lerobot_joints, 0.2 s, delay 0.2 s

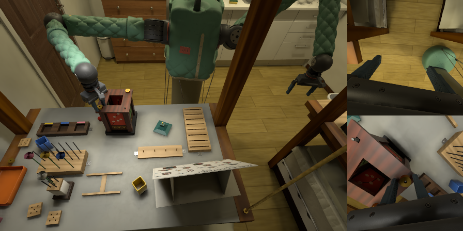R joints 123 80 -120 126 -85 89 -18, 569 -447 238, 0 -1 -100, 89 -46 1, 36. L joints 33 136 -63 135 107 -51 3, 289 658 206, 0 0 -100, 0 -100 0, 110. Torso joints 653. Base. Camera 1149 -37 937, -63 -3 -78, -10 99 3
{"right_j1.pos": 122.7, "right_j2.pos": 80.2, "right_j3.pos": -119.7, "right_j4.pos": 126.4, "right_j5.pos": -84.8, "right_j6.pos": 89.1, "right_j7.pos": -18.2, "right_grip.pos": 33, "left_j1.pos": 32.9, "left_j2.pos": 135.8, "left_j3.pos": -63.3, "left_j4.pos": 135.1, "left_j5.pos": 106.8, "left_j6.pos": -51.2, "left_j7.pos": 3.1, "left_grip.pos": 100, "t1.pos": 652.5, "forward.pos": 0.0, "left.pos": 0.0, "turn_left.pos": 0.0}

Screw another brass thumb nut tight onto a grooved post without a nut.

{"right_j1.pos": 122.5, "right_j2.pos": 80.5, "right_j3.pos": -119.4, "right_j4.pos": 126.5, "right_j5.pos": -84.8, "right_j6.pos": 89.0, "right_j7.pos": -67.6, "right_grip.pos": 33, "left_j1.pos": 32.9, "left_j2.pos": 135.8, "left_j3.pos": -63.2, "left_j4.pos": 135.1, "left_j5.pos": 106.9, "left_j6.pos": -51.3, "left_j7.pos": 3.1, "left_grip.pos": 100, "t1.pos": 651.7, "forward.pos": 0.0, "left.pos": 0.2, "turn_left.pos": 0.0}
